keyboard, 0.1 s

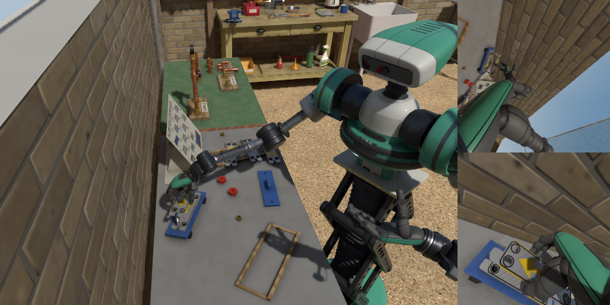R -196 909 961, 0 100 4, -98 -1 21, 51, tips 15 14 125, 24 80 125, 6 79 125, -10 42 56, -22 42 51. L 337 580 596, -45 -77 46, 84 -54 -8, 96, tips 15 12 123, 21 -106 124, 4 -106 125, -13 -107 122, -28 -104 102. Base. Camera 1028, -1 58 81, 100 2 0

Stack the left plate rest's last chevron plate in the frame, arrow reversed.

R> f2 x14
